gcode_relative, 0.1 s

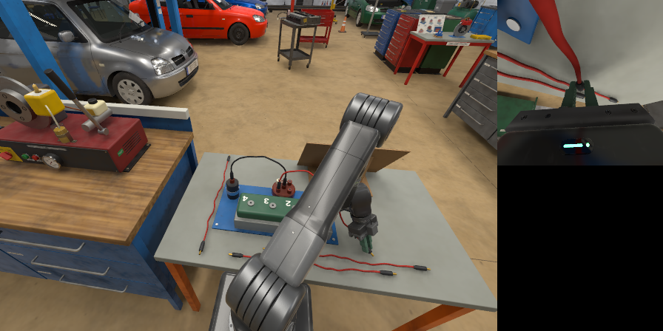R 376 -375 28, -38 -35 -85, 69 -72 -1, 15. Base. Camera -85 10 802, 74 11 -67, 14 -99 0

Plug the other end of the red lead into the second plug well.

G91 G1 X3.7 Y10.7 Z13.5 A3.2 B-1.4 C1.4 S0.0
